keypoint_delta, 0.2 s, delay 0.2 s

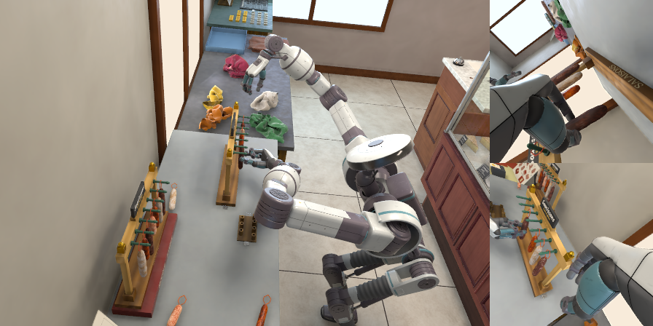R 125 987 1846, -1 100 0, -80 0 -60, 37, tips 22 29 153, 30 87 155, 6 86 154. L 88 1166 1506, -99 0 10, -10 -1 -99, 9, tips 22 -36 153, 24 -76 155, 9 -55 79. Base. Camera 1332, 5 62 78, 100 -8 0

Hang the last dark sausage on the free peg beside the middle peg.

R500500500t500500500i500500500m500500500 L492510500500500510498500491t501490498i501510497m500500500 B500500500
